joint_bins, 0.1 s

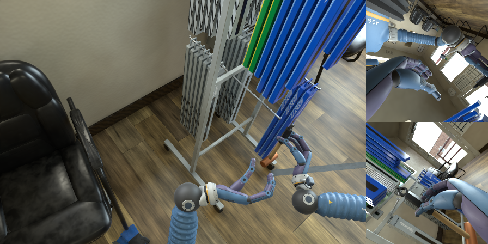R joints 78 32 -97 116 -34 -81 -164, 742 58 861, 70 70 17, 71 -71 -1, 19, tips 15 21 145, 23 56 142, 6 55 142, -11 54 138. L joints 13 13 14 135 106 -72 -138, 549 180 960, 76 -60 26, 62 78 -1, 52, tips 15 -8 144, 23 -75 142, 6 -75 142, -10 -76 138. Torso joints 234. Camera 176 417 1754, 54 2 -84, 12 -99 6

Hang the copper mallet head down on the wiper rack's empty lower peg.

128 126 129 125 129 129 128 8 128 128 128 128 128 128 128 128 128 128 128 128 128 128 128 128 128 128 128 114 128 128 128 128 128 128 128 128 128 128 128 128 128
